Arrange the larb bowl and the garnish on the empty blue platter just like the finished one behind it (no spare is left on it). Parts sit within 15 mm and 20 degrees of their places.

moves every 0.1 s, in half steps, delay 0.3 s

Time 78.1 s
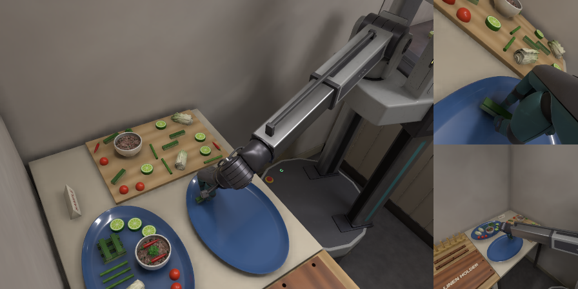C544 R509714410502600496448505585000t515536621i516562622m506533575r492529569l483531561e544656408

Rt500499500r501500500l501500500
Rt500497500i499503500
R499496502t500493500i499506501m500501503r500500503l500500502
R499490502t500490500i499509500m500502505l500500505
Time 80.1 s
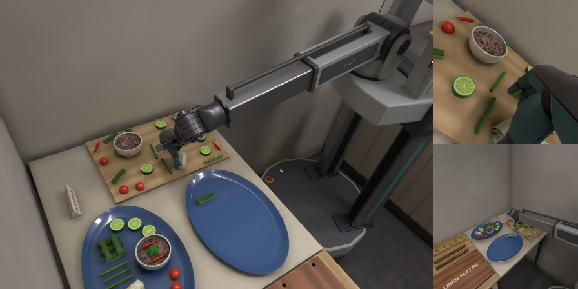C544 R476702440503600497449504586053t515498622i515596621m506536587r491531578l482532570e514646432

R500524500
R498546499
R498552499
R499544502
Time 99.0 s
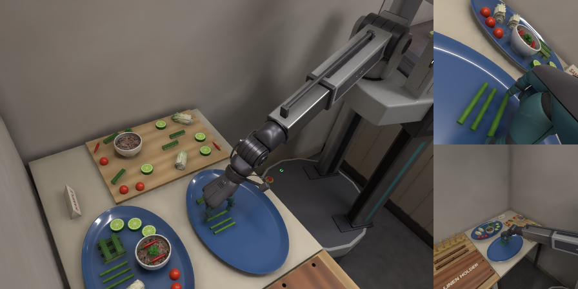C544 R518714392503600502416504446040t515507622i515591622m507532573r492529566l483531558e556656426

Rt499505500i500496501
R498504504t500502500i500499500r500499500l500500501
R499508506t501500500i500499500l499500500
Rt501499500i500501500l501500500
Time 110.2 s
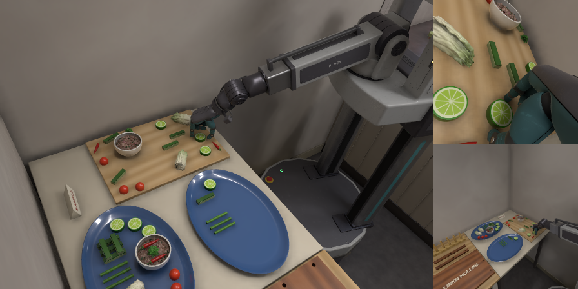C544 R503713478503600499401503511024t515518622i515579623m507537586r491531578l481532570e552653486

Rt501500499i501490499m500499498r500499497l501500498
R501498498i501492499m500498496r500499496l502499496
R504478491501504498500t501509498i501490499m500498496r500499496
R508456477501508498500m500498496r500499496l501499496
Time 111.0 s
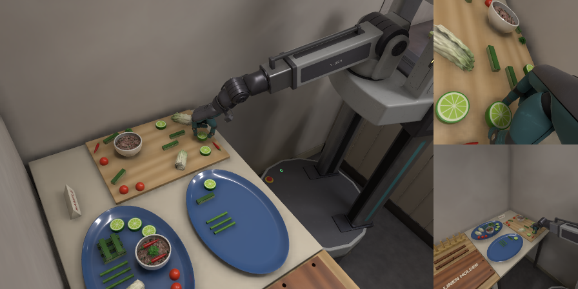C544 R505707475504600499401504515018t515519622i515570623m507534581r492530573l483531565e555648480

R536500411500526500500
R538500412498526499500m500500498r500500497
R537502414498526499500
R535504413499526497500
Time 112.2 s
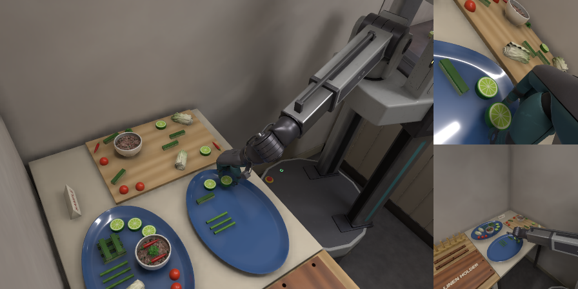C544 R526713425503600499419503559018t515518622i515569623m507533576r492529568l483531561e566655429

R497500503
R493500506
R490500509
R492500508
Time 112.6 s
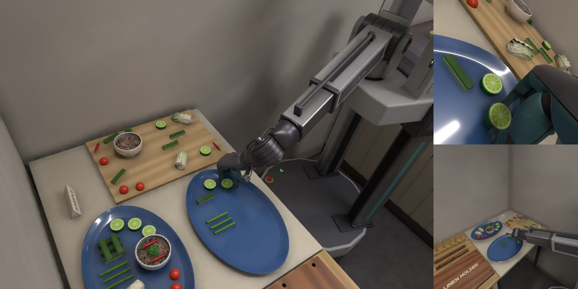C544 R526713425503600498419503559018t515518622i515569623m507533576r492529568l483531561e567655430

R496500505
hold
hold
R500506500t500506499i501495499
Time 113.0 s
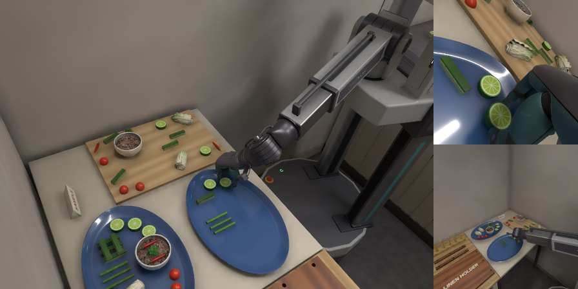C544 R525713426503600498419504559018t515518622i515569623m507533576r492529568l483531561e565655431

R500510500t500502500i500498500r500500499
R500508500t500499500i499500500r500500501
Ri500501500r499500500
Rt500499500r500500499
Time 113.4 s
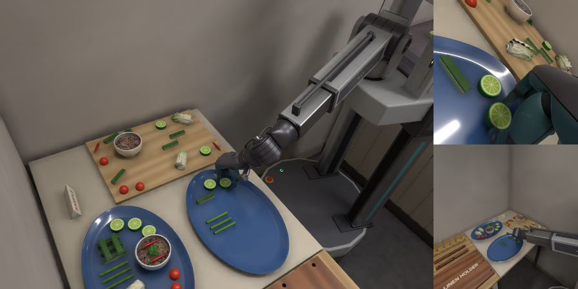C544 R525714426503600498419503559018t515518622i515570623m507533576r492529568l483531561e565656431

Rt500499500r500500499
R497498501t500497500i500502500
R497490501t500494500i500508500m500501503r500501502l500500502
R498466504500502500500i500510500m500500506r499502504l499501506
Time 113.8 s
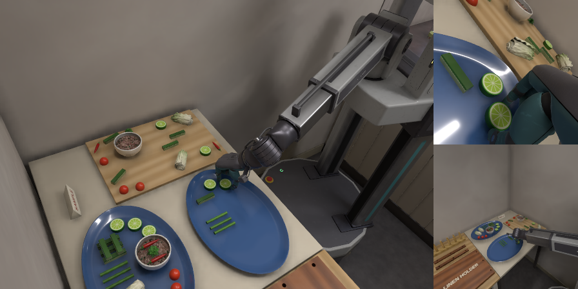C544 R525715426503600498419503559021t515516622i515571623m507533575r492529569l483531561e566656430

R496442509500504500500t500497500m500501506r499502505
R483444534500514500500t500501500i500503500m500501506r499501503l500501506
R469462563501526498500t500502500m500501503r500501503
R460482579501536498500t500503500m499501503l500501504
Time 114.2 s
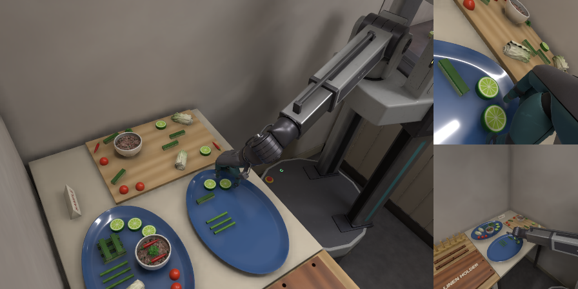C544 R525708427503600498420503560031t515511622i515580623m507534581r492531573l482531565e565650431

R457496584500540500500m499501503r500500502
R457500590500542500500
R458500588500540500500m500501502
R460500579502534501500m500501501
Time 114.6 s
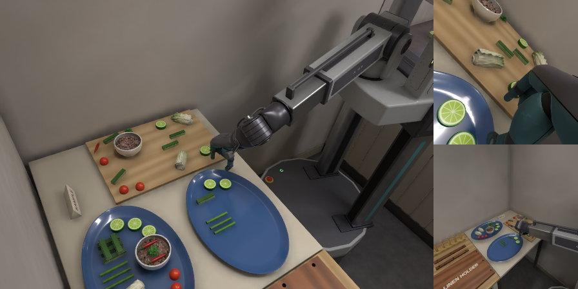C544 R518703442503600497437504578029t515514622i515581623m506535585r491532577l482532570e556646440

R467500566502524501500
R481500540502512501500
R491500516500504500500
hold
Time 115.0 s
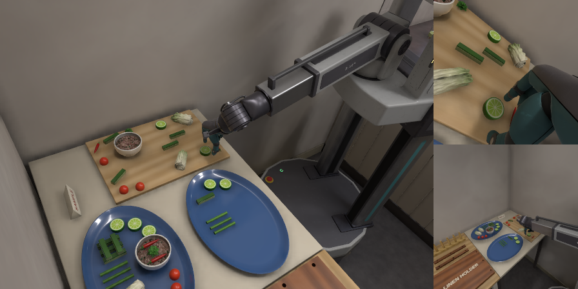C544 R510703459502600496458504591029t515514622i515581623m506536587r491532578l482532570e545646450

hold
R500522500
R500544500
R498548499
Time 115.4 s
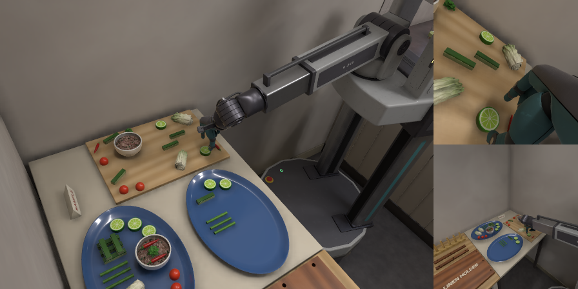C544 R509703461502600496460504592029t515514622i515581623m506536587r491532578l482532570e543646451

R498540499
R499524502
R499508502
hold
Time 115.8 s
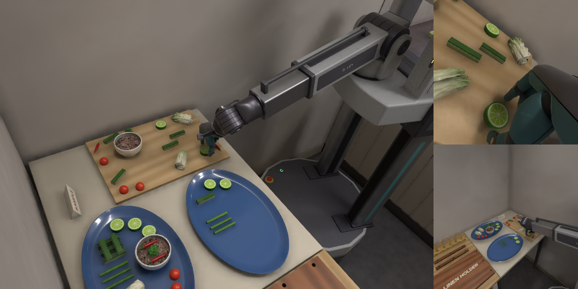C544 R509712460502600497460504592029t515514622i515581623m506536587r491532578l482532570e543654451

hold
R499498502500500500500t500503500i500501500
Rt500506500i500497500
Rt500509500i500493500
Rt500509500i500492500
Ri500493500
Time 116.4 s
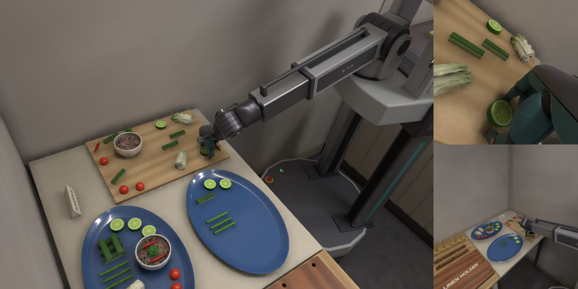C544 R509713460501600497460504592028t515516622i515581623m506536587r491531578l482532570e543654451

Rt500495499i500493499
R497500501t501499498i501489499m500499497r500499497l501500498
R498496499t501501498i501492499m500498496r500499496l502499496
R507474490t500507499i500493500m500498496r500499496
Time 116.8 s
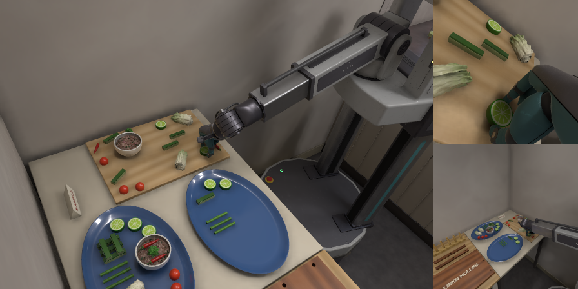C544 R509713460501600497460504592019t515522623i515575623m506536587r491531578l482532570e543654451

R517454475m500498496r500499496l501499496
R535460450t500507499m501498496r500499496l501499496
R550476428m501499496r500499496l501500497
R558490416t501505499m500499496r500499496l501500498
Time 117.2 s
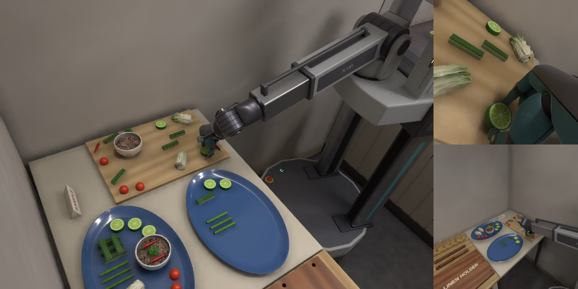C544 R510709459501600497460504592019t515518622i515570623m506534583r492530575l483531566e545650448

R559496414
R559500414m500500497r500500497l501500499
R558504416
R556510415
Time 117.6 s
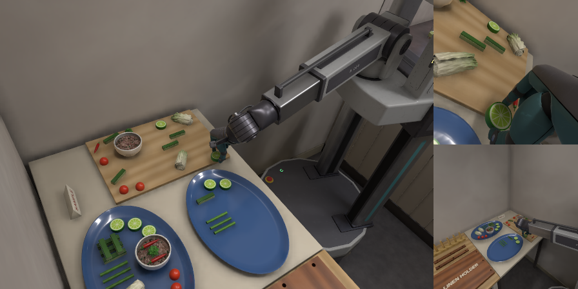C544 R521704443501600497460503592018t515518622i515569623m507533578r492529570l483531562e555647434

R554520421
R537540444
R518552473
R503538493
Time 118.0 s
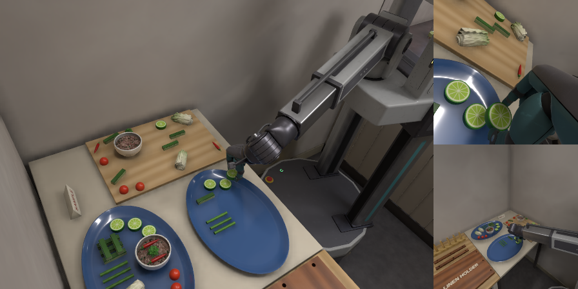C544 R534705424501600497460503592018t515517622i515569623m507533576r492529569l483531561e565649418

R500514500t500507499r500500498
hold
hold
R495502507t500505499i501496499
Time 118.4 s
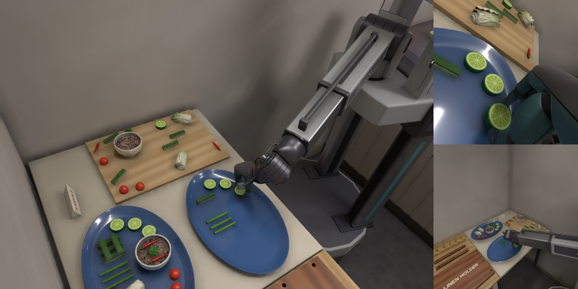C544 R538714418501600497460503592018t515517622i515569623m507533576r492529569l483531561e567656414

R492506509t500502500i500499500r500500499
R494506508t500499500i500501500r500500501
R497504503r500500501
Rt500499500i500501500r499500500
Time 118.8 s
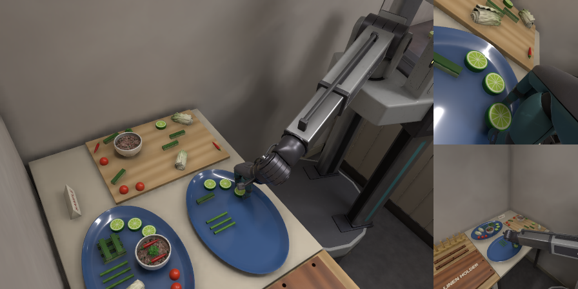C544 R537714419501600497460504592019t515517622i515569623m507533576r492529569l483531561e567656415

Rt500499500i500501500r500500499
R499498502t500497500i500503500
R499492502t500495500i500507500m500501503r500500502l500500502
R499474502t500497500i500509500r499501503
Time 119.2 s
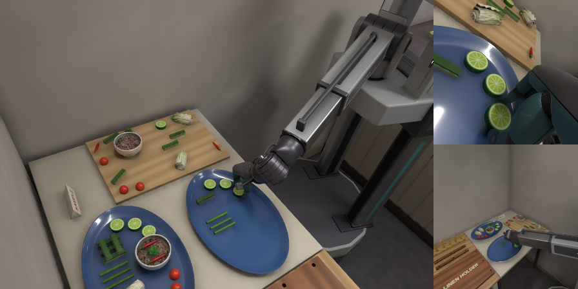C544 R537715419501600497460504592021t515515622i515570623m507533576r492529570l483531561e566656416

R499462502t500499500i500506500m500501503l500500502
R497472501t500502500m500501503r500500504l500500505
Rt500503500m499501503r500501504
Rt500503500m499501503l500501503
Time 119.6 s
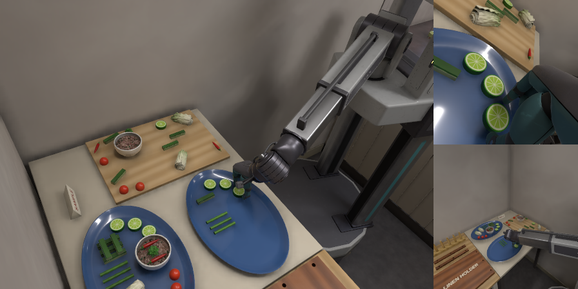C544 R537711419501600497460504592030t515511622i515578623m507534578r492530572l483530563e567652416

Rt500503500m500501503r500501502l500501502
R499500502m500501503r500501502l500501502
Rm500501503l500501502
Rm500501503l500501503
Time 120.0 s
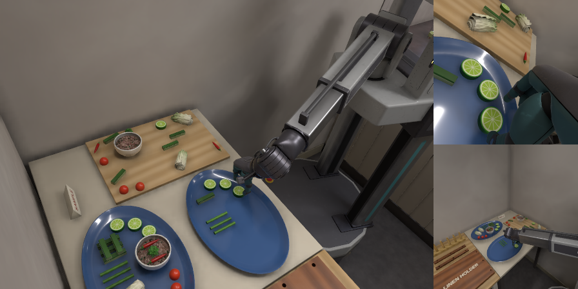C544 R537709419501600497460504592027t515515622i515579623m506535583r492531577l483531567e567651416

Rt500497500i500504500
R487480514501490498500t500492500i500508499
R472456529500474500500t500489500i500510499
R452456551500458500500
R435472570500446500500
R427486578499438502500
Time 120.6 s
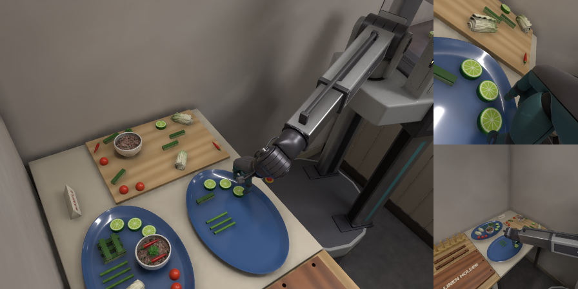C544 R536707420502600497457503590032t515513622i515583623m507536586r492532579l482532570e566650417

R427496580499434502500
R430500577501432503500
R431500575501432503500
R432500573499432502500
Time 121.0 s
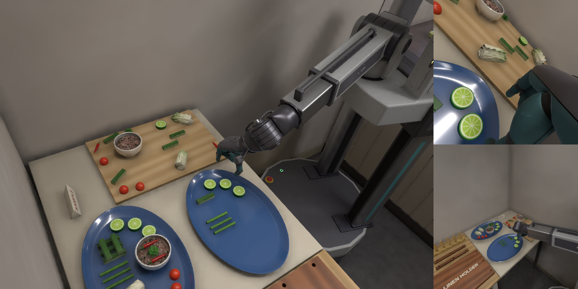C544 R524700434503600498427504568044t515505622i515590622m507536586r492532579l482532570e563644435

R432502573499432502500
R431502575499432502500
R430502577499432502500
R426500581499434502500
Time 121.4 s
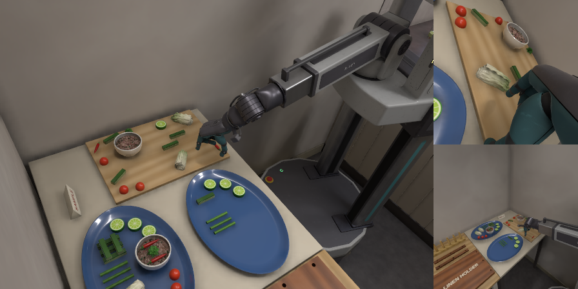C544 R508700451504600500402504518044t515504622i515590622m507536586r492532579l482532570e553643465

R423500582499438502500
R426506577499446502500
R436512568499456502500
R459512545499472502500
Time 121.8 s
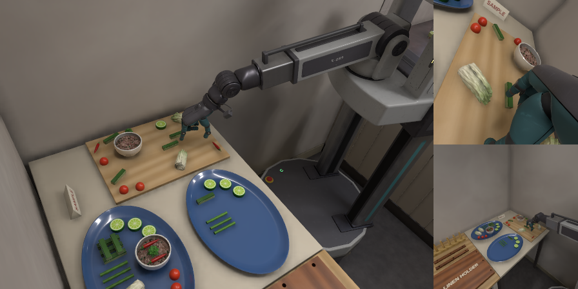C544 R493701468504600502405504469044t515504622i515590622m507536586r492532579l482532570e537644489

R483506519
R497500503500498500500
hold
hold
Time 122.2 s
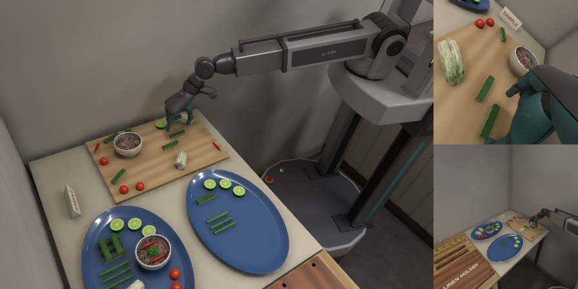C544 R482702480502600502417503445044t515504622i515590622m507536586r492532579l482532570e526646500

R500518500
R502540501
R501548503
R499544502
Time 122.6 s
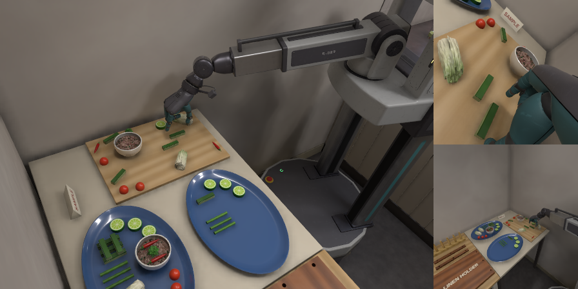C544 R481702480502600502417503444044t515504622i515590622m507536586r492532579l482532570e525646501

R500528500
R500512500
hold
hold
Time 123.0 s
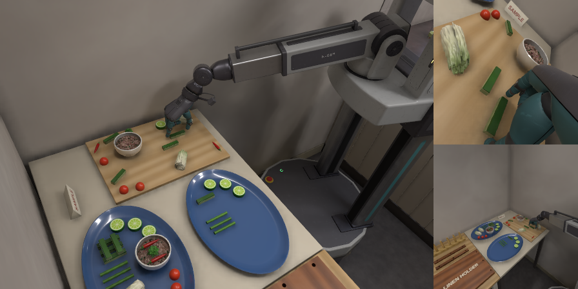C544 R482712480502600502417503444044t515504622i515590622m507536586r492532579l482532570e525654501

Rt500502500i500498500
Rt500506500i500494501
Rt500509500i500491501
Rt500504501i500492501
Rt500502500i500490500m500499498r500499497l500500499
Rt500504500i500490500m500498496r500499496l501499496
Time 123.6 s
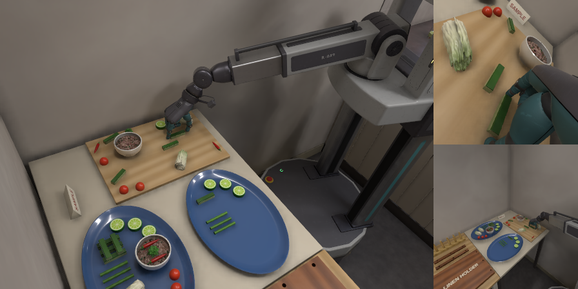C544 R482713480502600502417503444038t515508622i515586623m507536586r492532579l482532570e525655501

Rt501506499m500498496r500499496
R500494500t501510499i501492500m500498496r500499496l502499496
R502468494m500498496r500499496l501499496
R506440485t500507500m500499496r500499496
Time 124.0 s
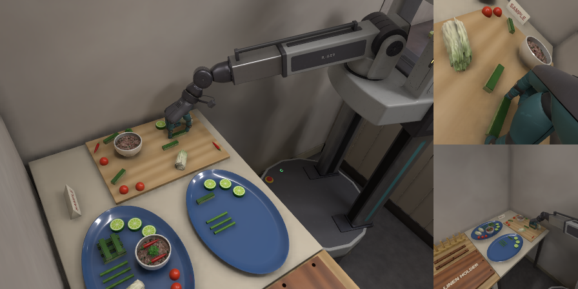C544 R482713480502600502417503444035t515508622i515580623m507535584r492531576l483531567e525655501

R518432458500502500500m500499496r500499496l501500497
R529444428t500507499m500499496r500499496
R537468409
R540486402t500506499m500500497r500499496l500501498
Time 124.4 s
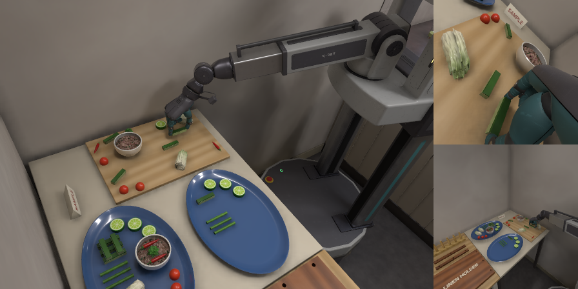C544 R483704478502600502417503444032t515509622i515580623m507533579r492530572l483530563e528646497

R542496398
R542500398
R542502396i500491500m500500498r500500497
R542502398
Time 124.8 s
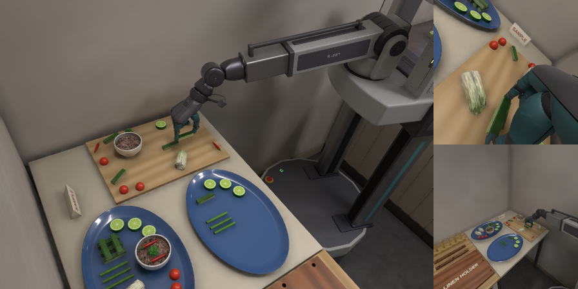C544 R490698460502600502417503445031t515510622i515581623m507532575r492529569l484530560e534642484

R541500400
R541500400498502499500
R541502400
R541508400
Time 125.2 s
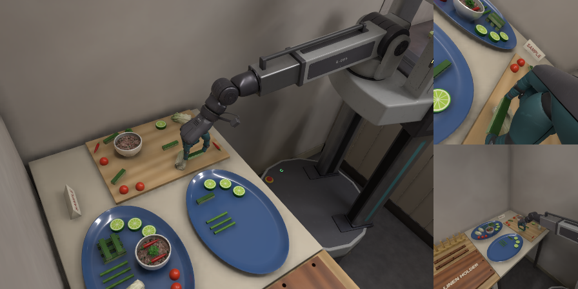C544 R501698435502600502417503445031t515510622i515581623m507533573r492529566l483531559e544642461

R537528409
R530552424
R517568455
R506570485
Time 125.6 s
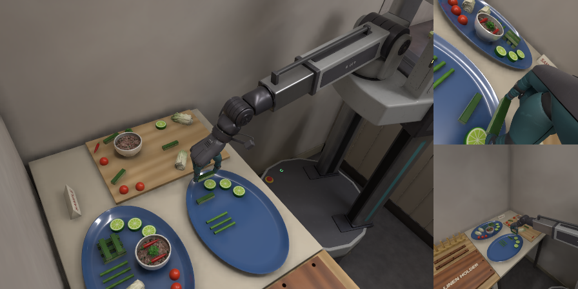C544 R510699413502600502416503446031t515510622i515581623m507532572r492529566l483531559e551644442

R499544502
hold
hold
hold
